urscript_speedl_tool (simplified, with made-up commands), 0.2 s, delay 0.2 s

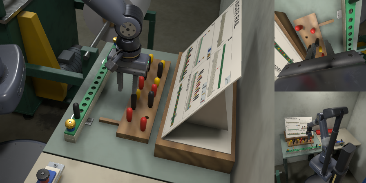R -3 626 703, 0 100 -1, -97 0 24, 32. Base. Camera 745, 3 67 74, 100 -4 0

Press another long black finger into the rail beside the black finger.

speedl(in_tool([-0.001, -0.006, 0.011, 0.00, 0.00, 0.00]), a=5)
rq_move(180)
set_base([0.000, 0.000, 0.00])
